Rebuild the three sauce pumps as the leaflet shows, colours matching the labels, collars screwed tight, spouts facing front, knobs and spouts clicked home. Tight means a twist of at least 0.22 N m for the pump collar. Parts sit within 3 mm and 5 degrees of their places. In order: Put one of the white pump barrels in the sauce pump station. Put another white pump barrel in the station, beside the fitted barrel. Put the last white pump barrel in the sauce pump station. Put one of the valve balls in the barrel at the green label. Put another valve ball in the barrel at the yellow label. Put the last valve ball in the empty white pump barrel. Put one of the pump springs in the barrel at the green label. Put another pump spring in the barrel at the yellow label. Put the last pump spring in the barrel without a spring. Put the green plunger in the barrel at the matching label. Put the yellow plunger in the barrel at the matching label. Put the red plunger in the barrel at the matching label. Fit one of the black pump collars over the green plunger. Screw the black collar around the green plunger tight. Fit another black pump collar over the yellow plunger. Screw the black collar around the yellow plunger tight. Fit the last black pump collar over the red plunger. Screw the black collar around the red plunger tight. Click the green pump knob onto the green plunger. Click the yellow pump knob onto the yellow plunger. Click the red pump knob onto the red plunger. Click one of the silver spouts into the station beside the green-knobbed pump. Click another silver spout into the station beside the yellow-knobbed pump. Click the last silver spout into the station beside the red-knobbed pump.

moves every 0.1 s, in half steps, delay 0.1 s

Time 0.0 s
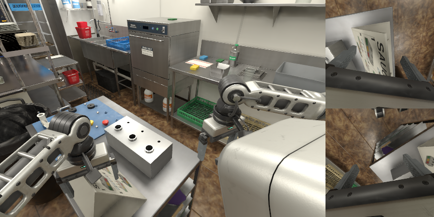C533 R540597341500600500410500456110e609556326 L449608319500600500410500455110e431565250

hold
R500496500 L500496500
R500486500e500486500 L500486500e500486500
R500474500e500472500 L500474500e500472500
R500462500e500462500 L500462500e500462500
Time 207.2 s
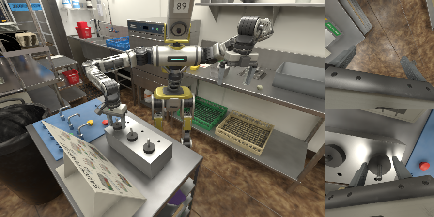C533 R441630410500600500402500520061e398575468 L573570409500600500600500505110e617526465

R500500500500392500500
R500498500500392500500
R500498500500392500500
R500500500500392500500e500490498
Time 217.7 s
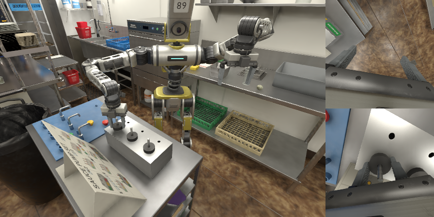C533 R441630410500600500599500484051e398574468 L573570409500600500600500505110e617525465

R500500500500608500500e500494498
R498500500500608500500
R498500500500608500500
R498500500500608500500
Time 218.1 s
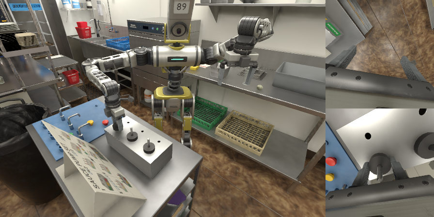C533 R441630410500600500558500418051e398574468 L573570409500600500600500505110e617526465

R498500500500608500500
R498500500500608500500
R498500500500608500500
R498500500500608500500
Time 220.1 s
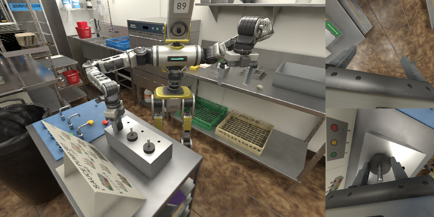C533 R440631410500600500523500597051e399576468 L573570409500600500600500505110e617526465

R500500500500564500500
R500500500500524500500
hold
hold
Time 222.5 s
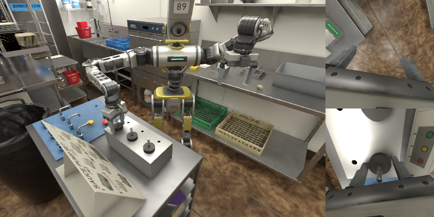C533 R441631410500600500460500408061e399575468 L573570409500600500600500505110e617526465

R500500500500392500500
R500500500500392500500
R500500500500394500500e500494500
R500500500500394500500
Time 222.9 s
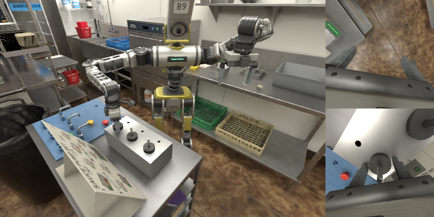C533 R441631410500600500537500407061e399575468 L573570409500600500600500505110e617526465

R500500500500394500500
R500502500500400500500
R500500500500436500500
hold
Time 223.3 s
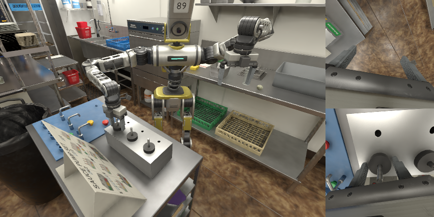C533 R441631410500600500590500456061e398574468 L573570409500600500600500505110e617525465

hold
R500500500500500500500
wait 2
R500500500500520500485
R500500500500542500500
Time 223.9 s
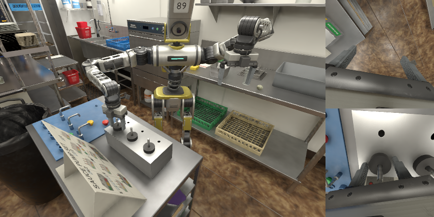C533 R441631410500600500591500458061e398574468 L573570409500600500600500505110e617525465

R500500500500568500500
R498500500500590500500
R498500500502600500500e500494498
R498500500502600500500
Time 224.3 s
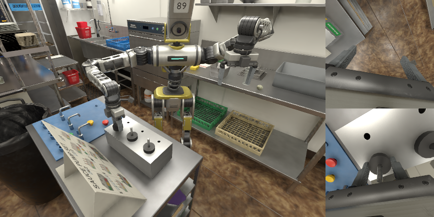C533 R441631410500600500556500417051e398575468 L573570409500600500600500505110e617525465

R498500500500600500500
R498500500500602500500
R498500500500602500500
R498500500500600500500
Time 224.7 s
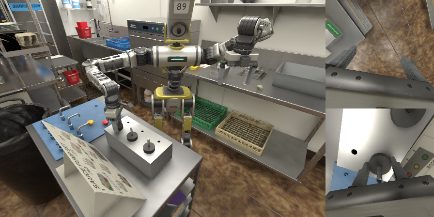C533 R441631410500600500485500401051e398574468 L573570409500600500600500505110e617526465

R498500500500600500500
R498500500502602500500
R498500500502602500500
R498500502502600500500
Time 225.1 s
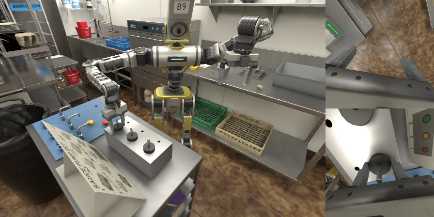C533 R441631410500600500422500437051e398575468 L573570409500600500600500505110e617526465

R498500502502600500500e500496500
R498500502502602500500
R500500502500602500500
R500500502500600500500
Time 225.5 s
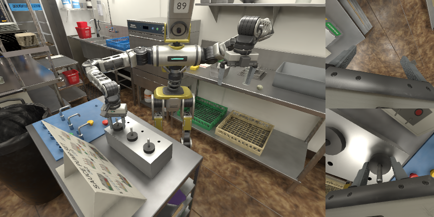C533 R441631410500600500400500507051e399575468 L573570409500600500600500505110e617525465

R500500502500600498500
R500500502500594498500
R500500502500560498500
hold
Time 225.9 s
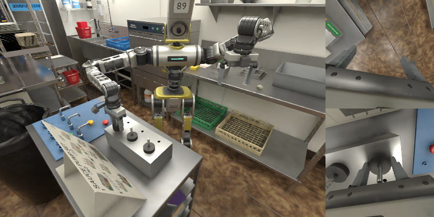C533 R441631410500600500427500569051e399576468 L573570409500600500600500505110e617526465

hold
R500500502500500498500
hold
R500500502500502498500
R500500502500520498500
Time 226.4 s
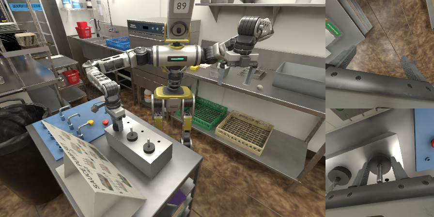C533 R441631410500600500430500572051e399576468 L573570409500600500600500505110e617526465

R500500500500540498500
R500500500500550498500
R500500500500552500500
R500500500500552500500e498492500
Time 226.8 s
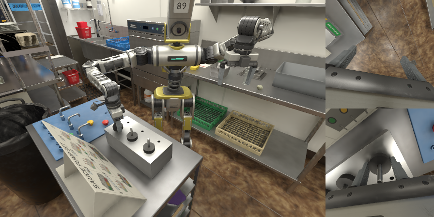C533 R441631410500600500454500589051e399576468 L573570409500600500600500505110e617526465

R500500500500552500500
R500500500500552500500
R500500500500550500500
R500500500500538500500
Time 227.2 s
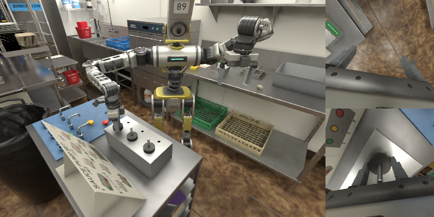C533 R441631410500600500490500599051e399575468 L573570409500600500600500505110e617526465

R498500500500526500500
R500500500500522500500
R500500500500496500500
hold
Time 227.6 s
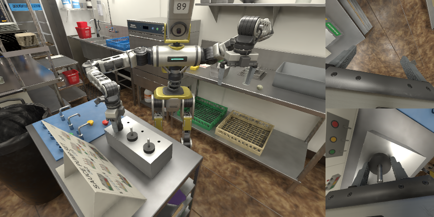C533 R440631410500600500507500600051e399576468 L573570409500600500600500505110e617526465

R500500500500494500500
hold
hold
R500500500500512500500
R500500500500524500500
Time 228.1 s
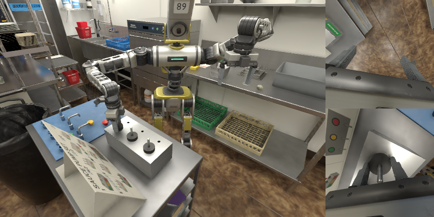C533 R440631410500600500502500600051e399576468 L573570409500600500600500505110e617526465

R500500500500522500500
hold
hold
R500500500500512500490
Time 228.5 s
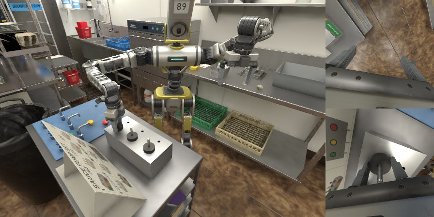C533 R441631410500600500513500599051e399576468 L573570409500600500600500505110e617526465

R500500500500518500500
R500500500500514500500
hold
hold
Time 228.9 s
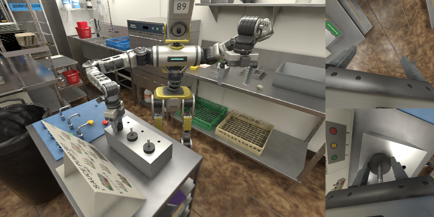C533 R441631410500600500520500598051e399576468 L573570409500600500600500505110e617526465

hold
hold
R500500500500504500511
hold
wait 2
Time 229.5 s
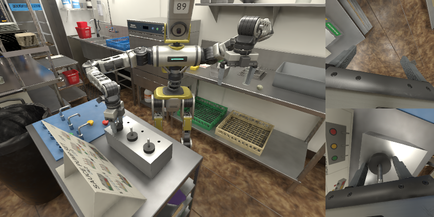C533 R441631410500600500521500598062e399576468 L573570409500600500600500505110e617526465

R500486500
R500460500
R488442502500498500500
R468440503500492500500
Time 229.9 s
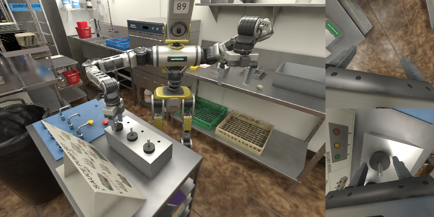C533 R440626410500600500521500598062e399575468 L573570409500600500600500505110e617526465

R440460506500488500500
R413494511500482500500
R394516512500478500500
R389524513500478500500
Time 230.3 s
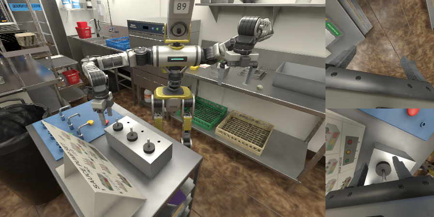C533 R426620411500600500511500599062e395572475 L573570409500600500600500505110e617526465

R391524512500478502500
R391524512500476502500
R391524512500476500500
R391526512500478500500
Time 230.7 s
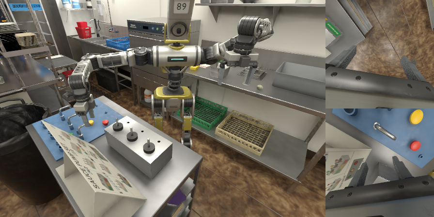C533 R402625414500600500494500600062e391571484 L573570409500600500600500505110e617526465

R393530512498478502500
R396540511498478502500
R407554512500480500500
R420568509500482500500
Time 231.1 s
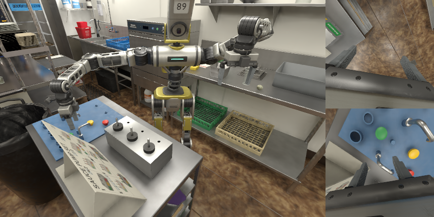C533 R379633417500600500478500598062e391571488 L573570409500600500600500505110e617526465

R440572506500486502500
R460564503500492502500
R480546499498496500500
R494522499498498500500
